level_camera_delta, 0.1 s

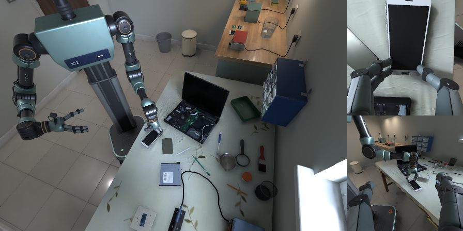R -521 721 524, 86 28 44, 47 -5 -88, 126, tips 0 -75 146, 12 74 147, -12 74 147. L -178 1026 625, 0 100 -1, -79 1 61, 52, tips 0 34 145, 12 -35 147, -12 -35 147. Camera 1804, -4 80 60, 100 5 0

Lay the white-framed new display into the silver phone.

R500500500t500500500m500500500 L500501500500500500485t500491498i500507499m500507499
